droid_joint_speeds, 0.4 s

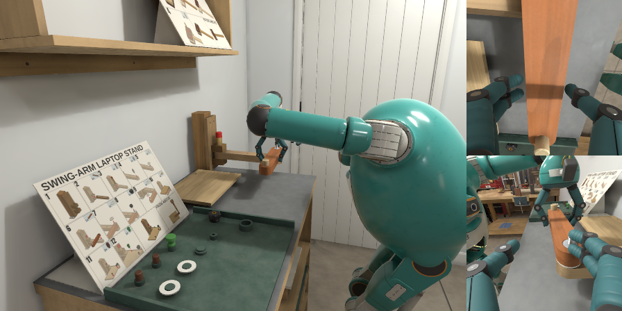R joints 40 54 -6 102 132 -77 25, 434 -148 167, -12 98 -17, 99 12 0, 70, tips 0 -44 145, 12 42 147, -12 43 147. L joints 112 40 -71 96 97 -94 89, 458 3 138, 2 1 -100, -99 -14 -2, 59, tips 0 38 146, 12 -38 147, -12 -38 147. Torso joints 437. Base. Camera 39 1124 510, 45 -85 -29, -89 -46 -3

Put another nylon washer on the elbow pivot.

[0.00, 0.00, 0.00, 0.00, 0.00, 0.00, 0.01, 0.44, 0.000, 0.000, 0.000, 0.000, 0.000, 0.000, 0.000, 0.000, 0.000, 0.04, 0.01, 0.03, -0.02, 0.04, -0.04, -0.01, 0.51, 0.000, 0.000, 0.000, 0.000, 0.000, 0.000, 0.000, 0.000, 0.000, 0.000, 0.000, 0.000, 0.000]
